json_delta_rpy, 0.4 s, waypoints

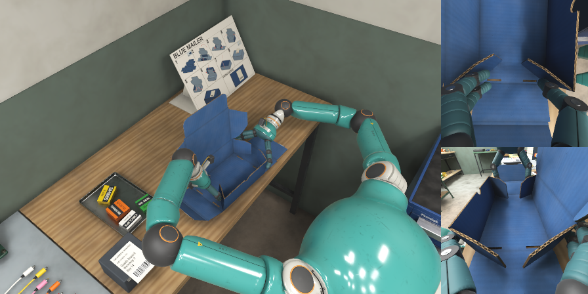R 537 -116 52, -3 92 -39, 100 4 2, 126, tips 0 -93 134, 12 93 134, -12 89 138. L 522 101 52, 0 -37 -93, -100 -2 1, 79, tips 0 49 146, 12 -48 146, -12 -48 147. Base. Camera -53 616 1053, 49 -49 -72, -71 -70 0

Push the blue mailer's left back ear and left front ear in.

{"right": {"position": {"x": -0.2, "y": 1.0, "z": -0.5}, "rotation": {"roll": 0.0, "pitch": -0.1, "yaw": 0.0}, "thumb": {"thumb_x": 0.0, "thumb_y": 1.9, "thumb_z": 0.1}, "index": {"index_x": 0.0, "index_y": -2.2, "index_z": 2.1}, "middle": {"middle_x": 0.0, "middle_y": -0.7, "middle_z": 0.5}}, "left": {"position": {"x": 0.0, "y": -2.7, "z": 5.6}, "rotation": {"roll": -0.2, "pitch": -0.5, "yaw": -0.5}, "thumb": {"thumb_x": 0.0, "thumb_y": 0.2, "thumb_z": 0.3}, "index": {"index_x": 0.0, "index_y": 0.3, "index_z": 0.5}, "middle": {"middle_x": 0.0, "middle_y": 0.2, "middle_z": 0.2}}}
